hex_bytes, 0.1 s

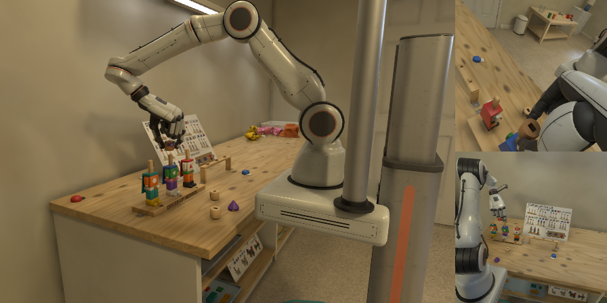R -209 202 1047, -1 98 20, 100 1 4, 16, tips 22 40 176, 21 91 178, 10 64 89, -15 61 79, -31 59 72. Base. Camera 415, 0 21 98, 100 0 0

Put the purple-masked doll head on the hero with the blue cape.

7FD8037FC800800800FE9800800800800800800800800800800800800800800800800800800
